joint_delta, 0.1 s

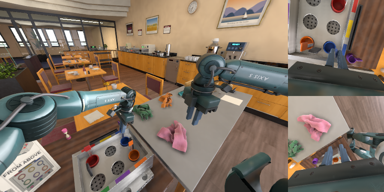R joints 136 75 -114 127 -69 100 -37, 321 -305 314, -1 0 -100, -100 3 1, 22. L joints 99 -11 -115 53 -70 89 -13, 497 -40 166, -7 25 -97, 96 29 0, 11. Torso joints 429. Base. Camera 115 -30 582, 82 -29 -49, -33 -94 0

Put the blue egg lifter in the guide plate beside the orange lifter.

L500500500500500500500511 B500500500
